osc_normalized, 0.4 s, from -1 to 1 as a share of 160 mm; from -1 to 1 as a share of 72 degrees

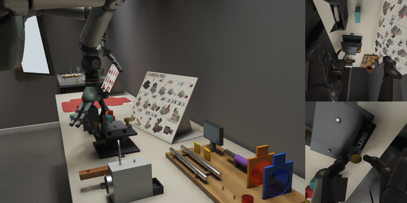R 354 117 100, -1 -2 -100, -86 -50 2, 33, tips 0 -26 145, 23 103 129, 0 24 147, -23 99 133. L 452 354 279, -1 -48 -88, 100 0 -1, 126, tips 0 76 145, 23 -74 147, 0 -74 147, -23 -74 147. Base. Camera 207 -990 406, 33 92 -21, 94 -35 -5

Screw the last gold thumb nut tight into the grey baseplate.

[-0.001, -0.001, 0.003, -0.001, 0.001, -0.006, 0.61, 0.000, 0.032, 0.000, 0.000, 0.000, 0.000, 0.000, -0.032, 0.000, 0.000, 0.000, 0.000, 0.000, 0.000, 0.000, 0.000, 0.000, 0.000, -1.00, 0.000, 0.000, 0.000, 0.000, 0.000, 0.000, 0.000, 0.000, 0.000, 0.000, 0.000, 0.000, 0.000, 0.000, 0.000]
